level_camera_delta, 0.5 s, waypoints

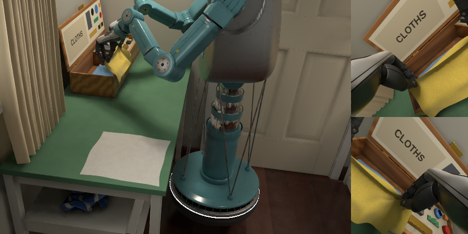R -228 619 1647, -6 100 1, -99 -6 12, 0, tips 16 32 124, 21 47 124, 5 46 125. L -248 619 1461, -6 100 0, 99 6 -12, 0, tips 15 -38 125, 22 -51 126, 5 -51 125. Base. Camera 1493, 4 52 86, 100 -7 0

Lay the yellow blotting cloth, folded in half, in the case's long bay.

R457575505501500505500t500513496i499493497m500496498 L458573505501500505500t501482493i498512496m500505498 B500500500
